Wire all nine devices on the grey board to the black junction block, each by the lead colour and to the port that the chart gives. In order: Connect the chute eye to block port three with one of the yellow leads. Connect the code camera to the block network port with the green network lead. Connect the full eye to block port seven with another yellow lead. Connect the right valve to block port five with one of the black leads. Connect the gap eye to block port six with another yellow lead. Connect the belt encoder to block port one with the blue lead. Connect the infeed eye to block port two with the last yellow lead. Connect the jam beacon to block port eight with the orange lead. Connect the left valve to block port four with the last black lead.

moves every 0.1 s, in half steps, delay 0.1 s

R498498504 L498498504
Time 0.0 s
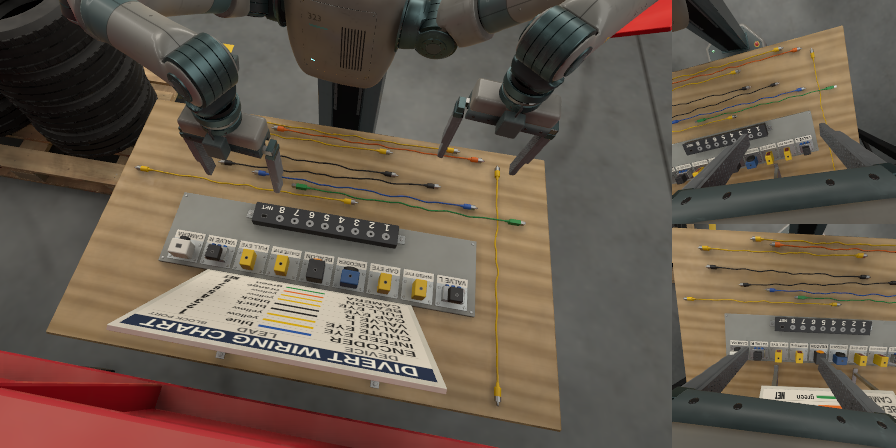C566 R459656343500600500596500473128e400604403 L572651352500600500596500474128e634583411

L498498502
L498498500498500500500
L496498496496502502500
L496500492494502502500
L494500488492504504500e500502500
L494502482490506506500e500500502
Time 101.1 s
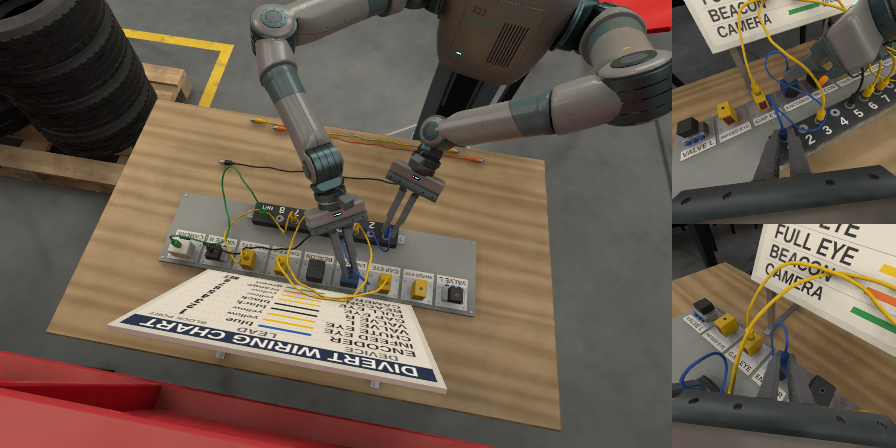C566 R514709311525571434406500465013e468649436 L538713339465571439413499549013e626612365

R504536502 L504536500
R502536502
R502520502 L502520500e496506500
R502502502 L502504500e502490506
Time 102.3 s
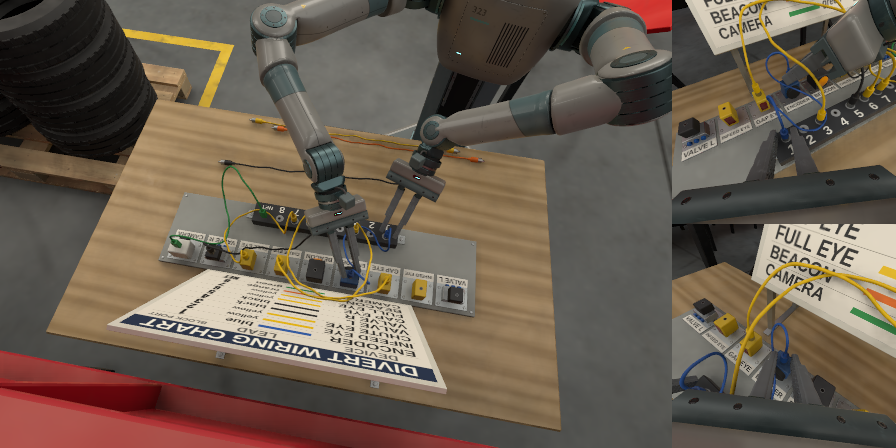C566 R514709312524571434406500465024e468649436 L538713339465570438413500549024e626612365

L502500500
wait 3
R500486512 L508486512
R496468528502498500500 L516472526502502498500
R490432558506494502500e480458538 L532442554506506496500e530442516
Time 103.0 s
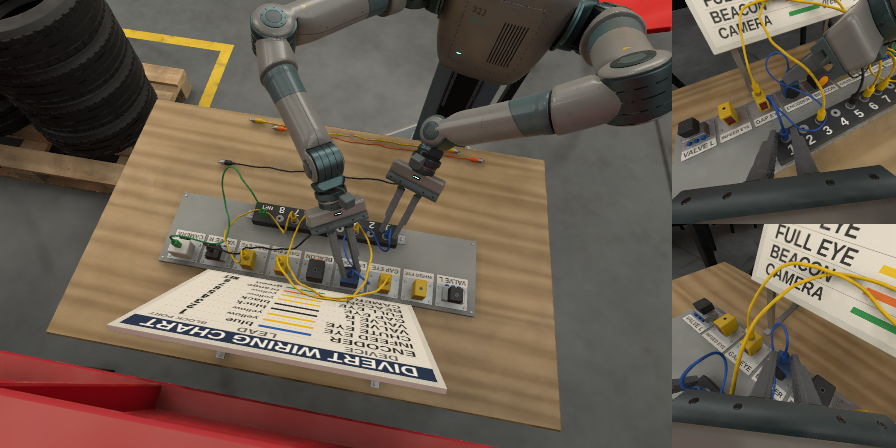C566 R514709312524571434406500465024e468649436 L538713339465570438413500549024e626612365

R488402588514488506500 L544420580514512492500e550416526
R485390614524482510500 L553408600522520486500e568402532
R483398632532476516500 L559416606528526480500e578410530
R471426650540470520500 L559444604534534474500e574434520
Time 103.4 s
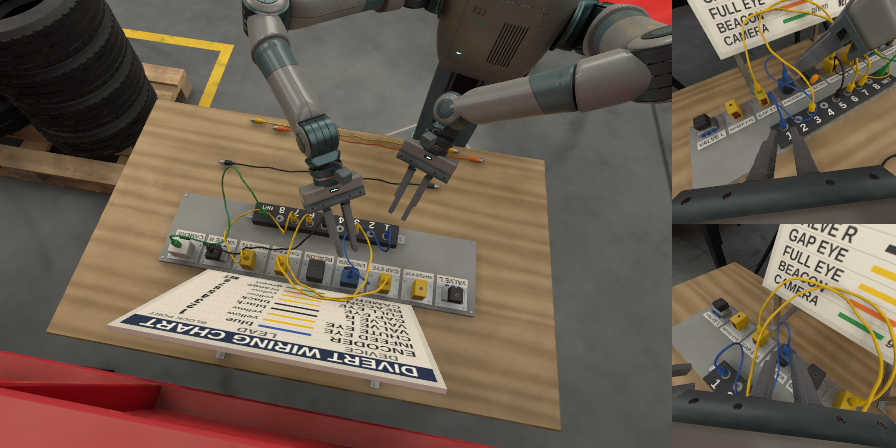C566 R512698321525574438408500462024e464640444 L543704347464574443415500553024e633600368

R457458662544466524500 L555474598538538468500
R441488672546464526500 L554500590540540464500
R431506674546462530500 L552512586538542462500
R423520672546462534500 L554518584538542458500
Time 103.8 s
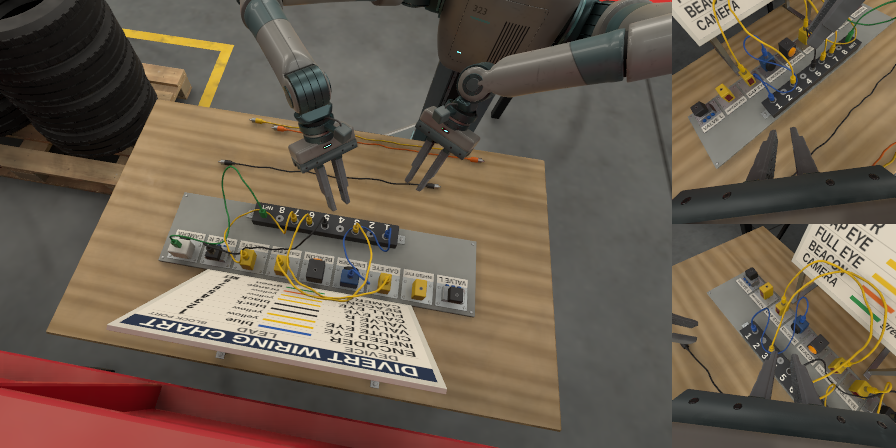C566 R505687349524589462416499445024e461631455 L553696366469589467428501570024e644591371

R419528670546460536500 L556520584536544456500
R411532664544460540500e488488546 L560520586534546452500
R403536657542460544500e488492546 L562518586530546450500
R397536649540460546500e488496546 L564516584526546446500
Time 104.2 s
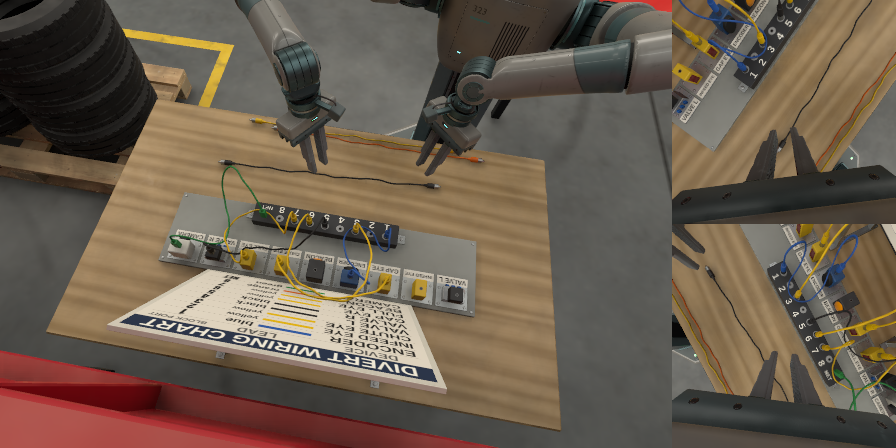C566 R492691376510599489431499428024e457629465 L562699379488599492448501585024e645597366

R393536643538458548500e488502544 L566516582522546444500
R391534635536458550500 L566514580518546444500
R391532631532458554500 L568514578516546442500
R393530629528460556500 L568512574512546442500
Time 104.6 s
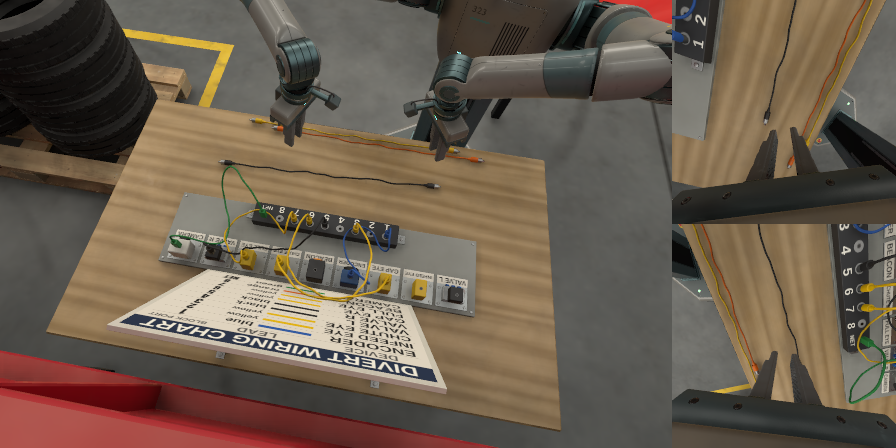C566 R474697400484598508450499414024e455629474 L572702393518598505472501596024e635602366

R395530627524460556500e482530576 L566512570508546442500
R405536617520464554500e482536580 L560520562502542446500
R417544604516468548500 L552532554500536450500
R438560584512474540500 L542554540498528460500e398556541
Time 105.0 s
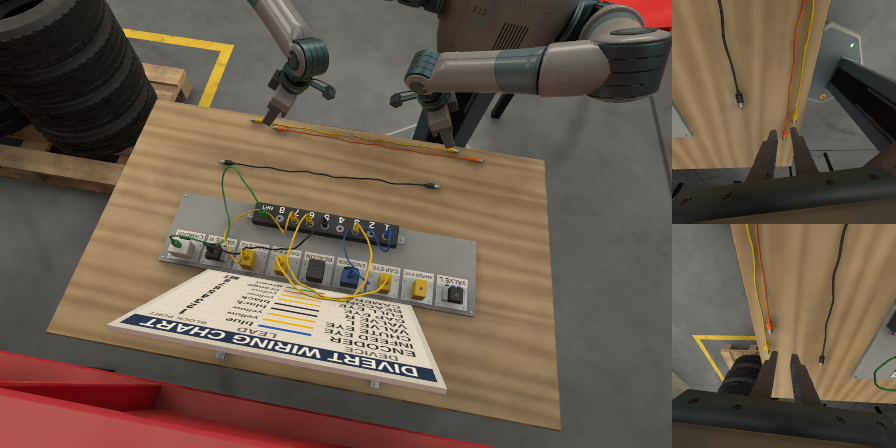C566 R457703421452587514471499404024e452634487 L583704405550587501499500600024e617607372

R456568562510480532500 L530566528498522468500e410562536
R472566542506486524500 L522566518498516476500
R484554530504490518500 L516554512498512484500
R492532518502494512500 L510536508498506490500
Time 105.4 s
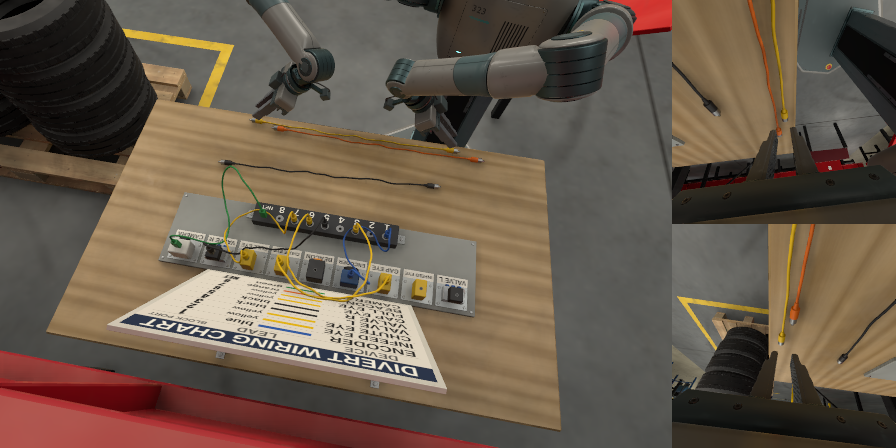C566 R448712432435575511483500401024e450641495 L588712410565575492512500599024e602616378

R498516510
L504506504
R502500502
hold
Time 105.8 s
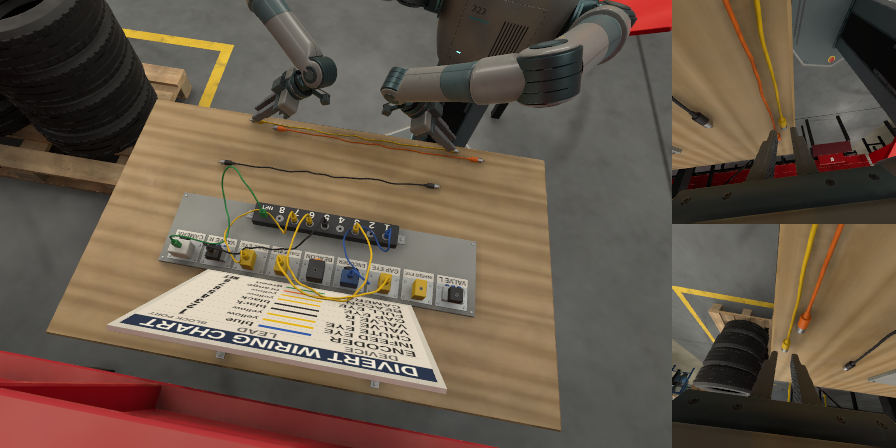C566 R446718435430571510486500401024e450644495 L589719412570571489516500599024e598620380

hold
R502506500 L508506500500510500497e500522490
R502514500498500500500 L514514500500516500500e498536486
R502522500 L514522502500516500500e496542486
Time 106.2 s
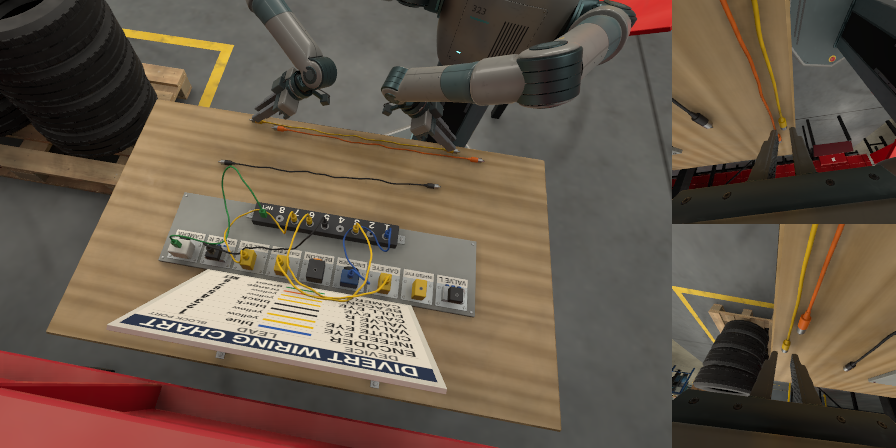C566 R446719435430571510486500401024e450644495 L590719412569571487518500598021e598621379

R502522500 L510524502
R502516500 L506518506
R502510500 L504510508
R502506500 L504508508
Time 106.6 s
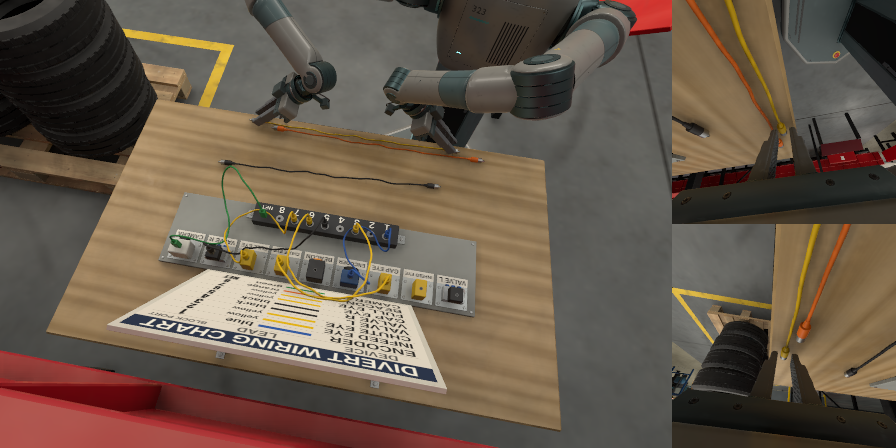C566 R446723435430571510486500401024e449646495 L591723412569571483524500597021e598626378

R502508502 L504510506
R502510502 L502512504
R502510500 L502512502
R502508500
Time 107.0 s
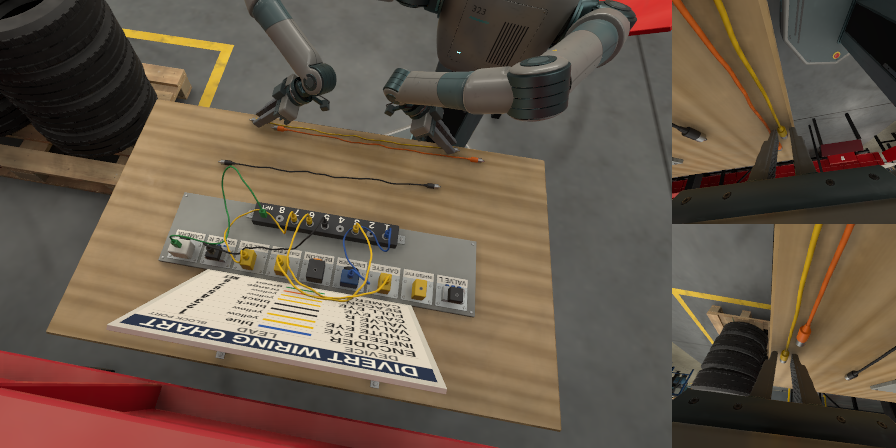C566 R446725435430571509486500401024e449646494 L591725413569571483524500597021e597628378

hold
R504500502
R504500502500500500476 L502502502500500502479
hold
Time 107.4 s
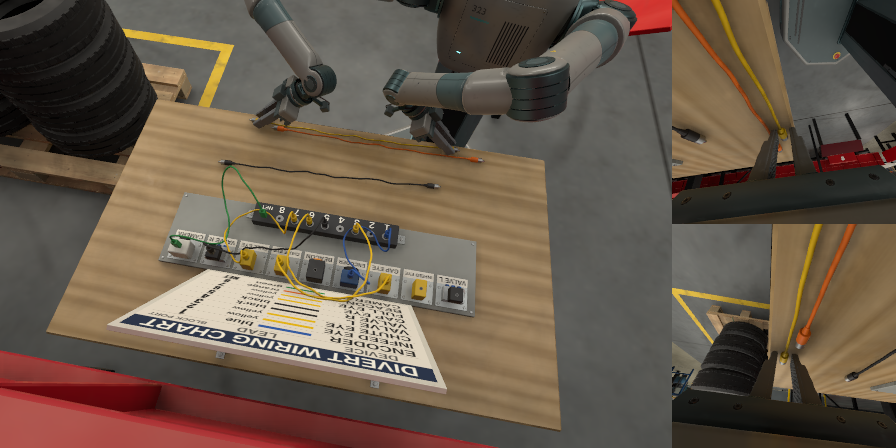C566 R446725434430570509486500401024e449646493 L591725413569571483524500597020e597628378

L502502500
L502502500500500500500
hold
hold
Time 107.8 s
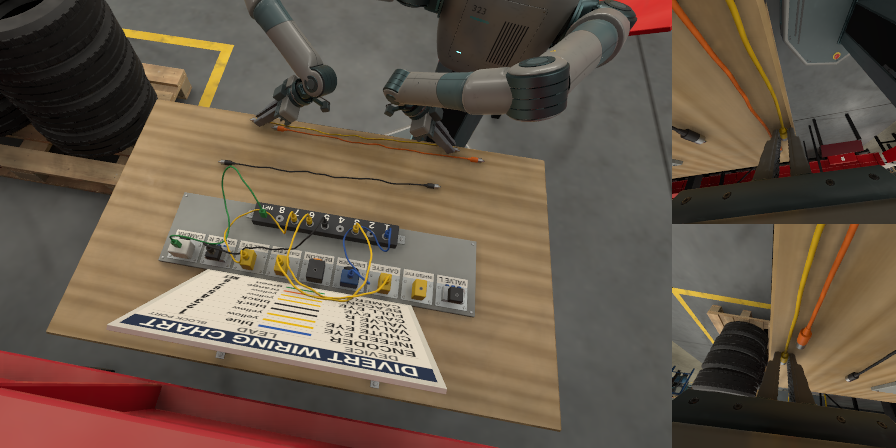C566 R446725435429570510486500401013e449646493 L591725413569571483524500597013e597628378

R506486498498498496500 L498486500500500504500
R510468498498498492500 L494470502502500508500
R518440496498502486500 L490442502502498514500
R526420494498506482500 L486422498504494518500
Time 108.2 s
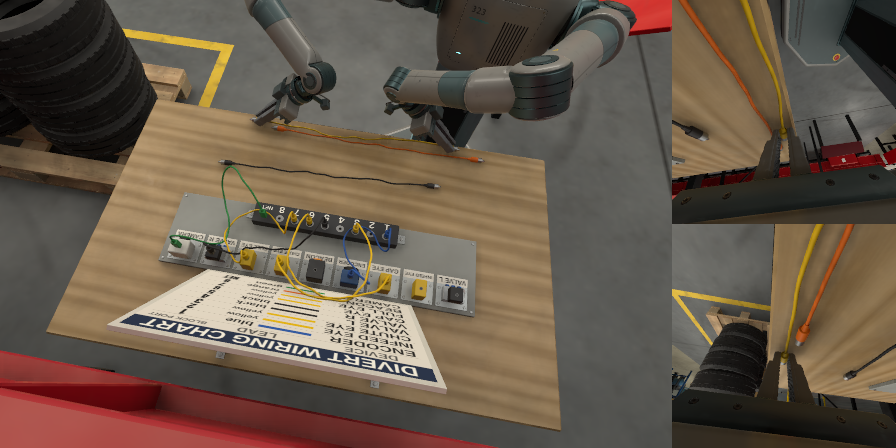C566 R447723434431572509487499401013e449646495 L590723413567572484524500597013e597627378

R538406480496518474500e506454496 L484408480504484526500
R548402464492532468500e508442472 L482402458506472532500
R558398448490544462500 L482400438506460540500
R566398438486552460500 L482400424504454544500
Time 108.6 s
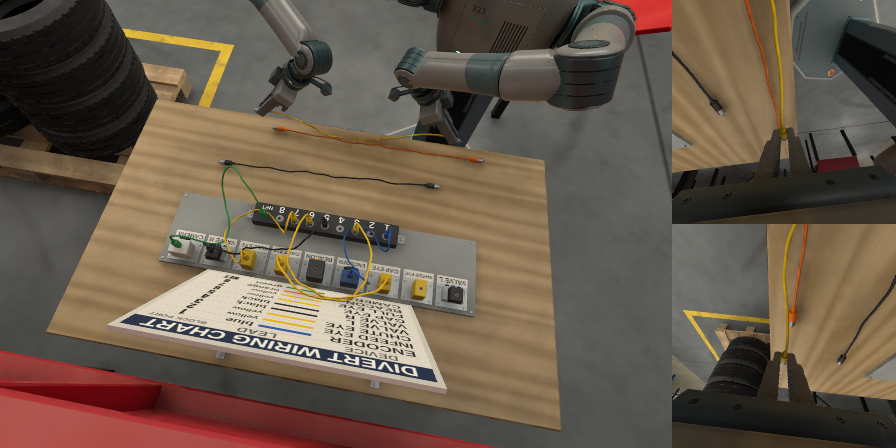C566 R452708431445582513475499403013e450640496 L587708409556582492514501599013e609615373

R572400432482554458500 L480402418500450546500
R578406424478556458500 L476406410496452546500
R590424410474554460500e518456442 L469424396494452546500e630464475
R603444395472552462500e520460432 L463444378490454546500
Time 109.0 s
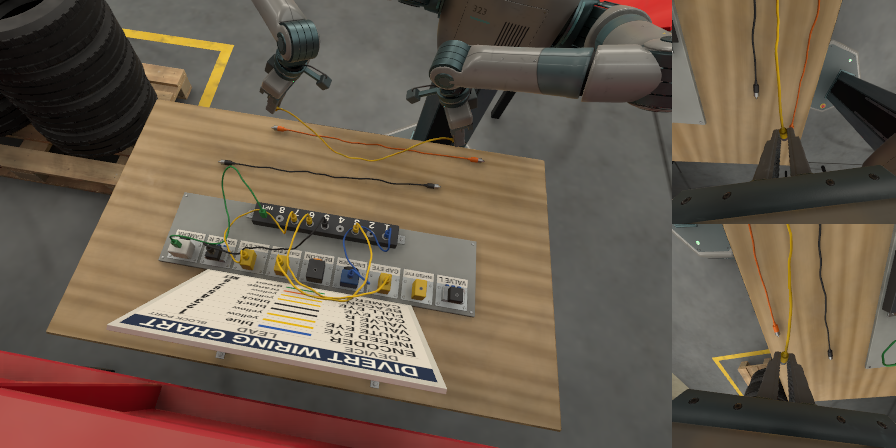C566 R464692419471594518446499416013e452630487 L583692395533594504486500599013e634605365

R613460379468550464500e520468430 L457462360488456546500
R619468371464548464500e518482434 L455470350484456548500
R621470367460548466500e518486440 L453472346480458546500
R621472367458548470500e518490442 L453472344476456546500
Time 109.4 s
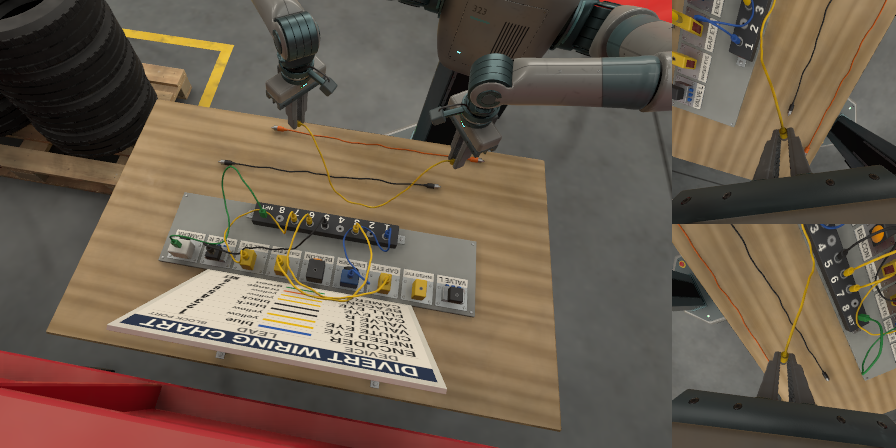C566 R482685399495600505424500435013e456624476 L575686372506600504461499592013e653602361

R619472367456548472500e518490446 L455470344472458544500
R617474365454548474500e518492446 L455470342470458542500
R613486365452544478500 L457482342466460542500
R607502367448538480500 L457498344464464542500
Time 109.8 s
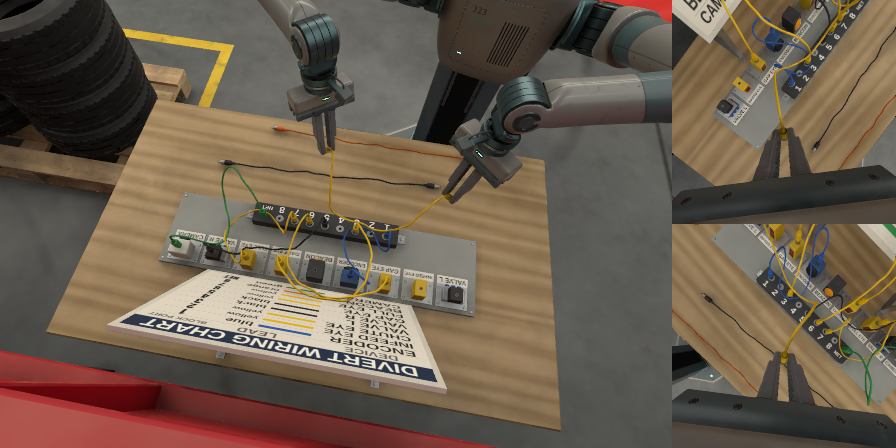C566 R501681376509598481409500458013e459622467 L567681346483598488439499580013e663603360

R601534371444530482500 L459524350460472542500
R597558377442524482500 L461544358458478542500
R593576382440518484500 L463560366456482540500
R589580394444514486500e508574438 L465564380456486538500e500568470
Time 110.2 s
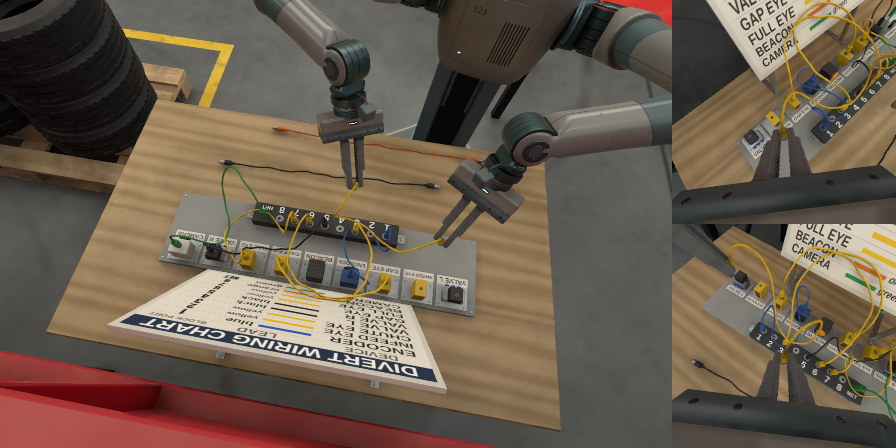C566 R517687354512586451403500476013e461625458 L561685320466586463427500568013e666608357

R570578422456510490500e508574444 L472568410466492530500e494570472
R548572452470506494500e506570458 L482566444478496520500
R526560478482502498500e502558474 L492556476488498510500
R512546494 L496542494
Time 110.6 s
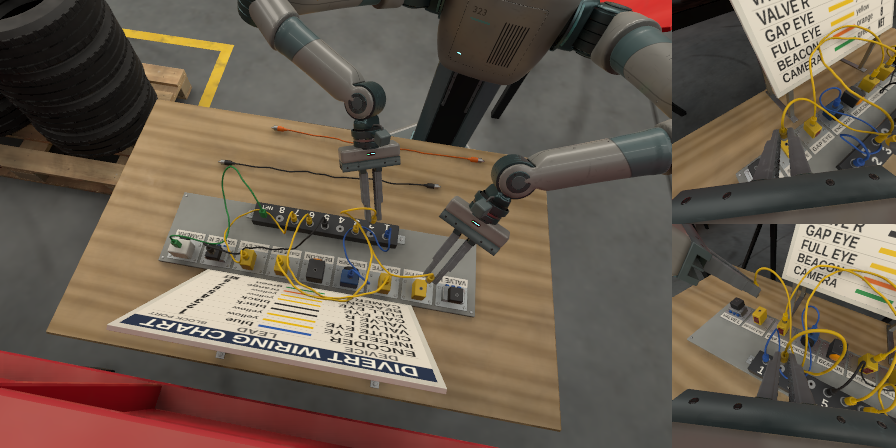C566 R528699341513572432402500482013e462636449 L556696305455572447423500564013e666618353

R504526500 L498526502
R502514502
hold
L502500502
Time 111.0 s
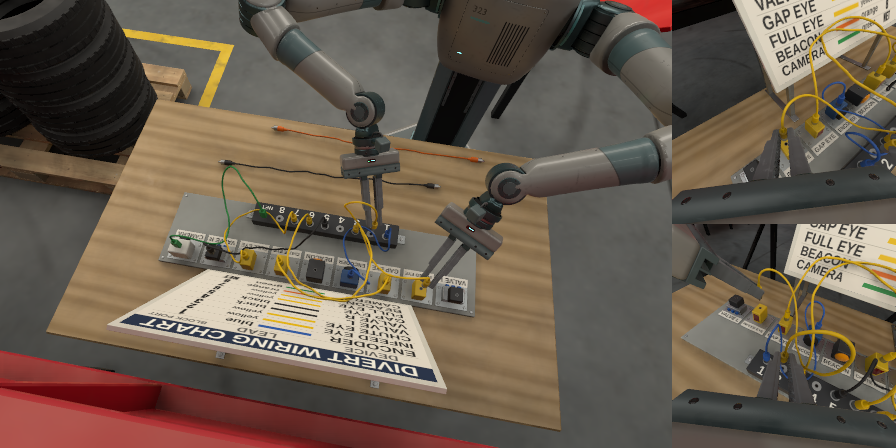C566 R528704341513570430402500482013e462642448 L556701304455571446423500564013e666623351

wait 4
R500498502
hold
hold
R494502498 L504514502500500502500
R488506496502500500500 L504530502
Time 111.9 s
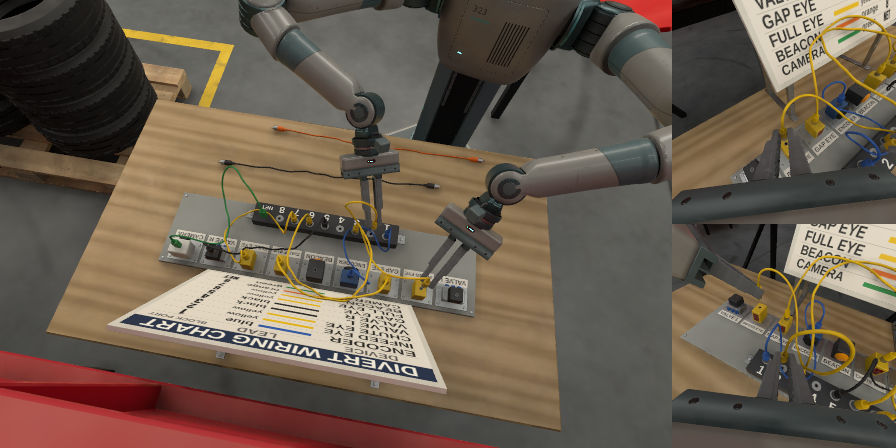C566 R528704341513570430402500482013e462642448 L556701304455571446423500564013e666623351

R486516496 L504538502
R492524498 L502532502
R498528500 L502526502
R502524502 L502524502e492518496
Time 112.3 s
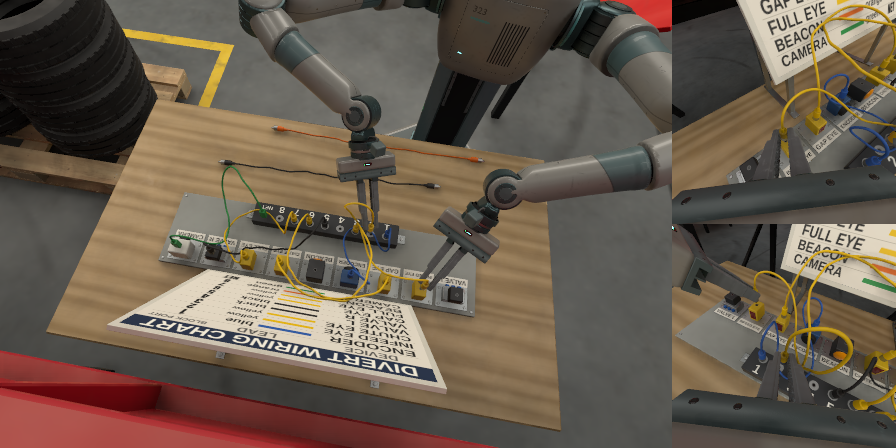C566 R526707340513571431402500482013e461643448 L556706304454571446423499564013e666627350

R506516504 L502526502e490518496
R512508506 L504530500
R518504510 L502536500
R522500514 L502542500
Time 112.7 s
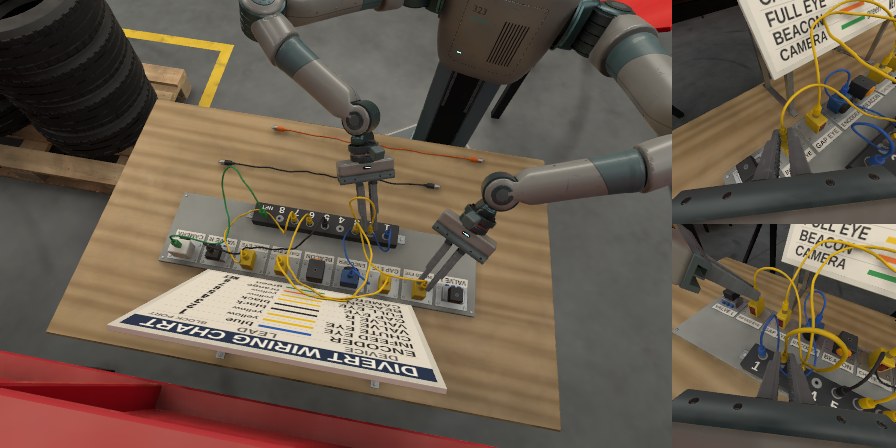C566 R527710340513571431402500482013e461646448 L556709305454569445423499564013e666629349

R522500514e504496494 L502536500
R516500510
R510502504
hold
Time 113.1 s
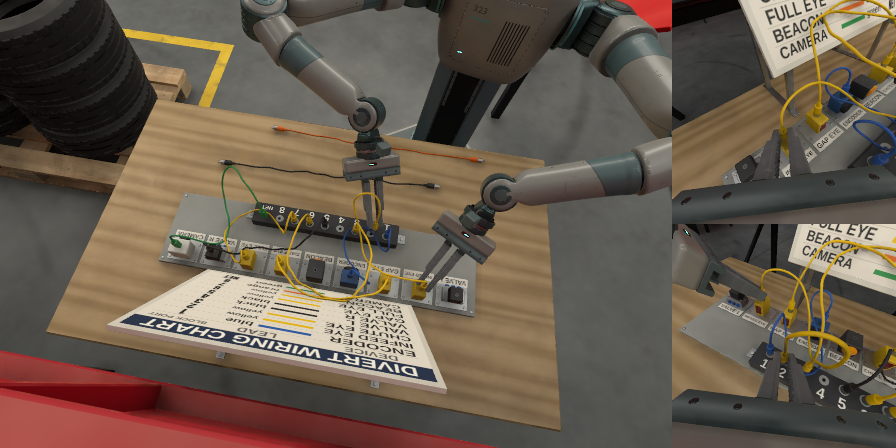C566 R530710343513571430402500482013e462646447 L556710304453568443423500564013e666632349

R494500494
R484500488
R482500486
R486500490
